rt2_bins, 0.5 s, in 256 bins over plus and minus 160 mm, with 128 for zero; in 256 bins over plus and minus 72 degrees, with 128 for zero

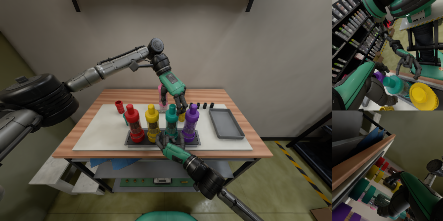R 406 -20 114, 100 4 -8, -4 100 -1, 73, tips 15 3 124, 24 91 126, 6 91 125, -10 40 66, -22 39 60. L 467 -22 225, 0 -1 -100, 70 71 0, 70, tips 15 -4 125, 24 -89 125, 6 -89 125, -10 -40 66, -22 -39 59. Base. Head 0 38. Camera 117 0 521, 75 0 -67, 0 -100 0

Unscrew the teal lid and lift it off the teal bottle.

0 144 126 124 129 130 126 61 128 128 128 128 128 128 128 128 128 128 128 128 128 128 128 128 128 128 128 128 128 69 128 128 128 128 128 128 128 128 128 128 128 128 128 128 128 128 128 128 128 128
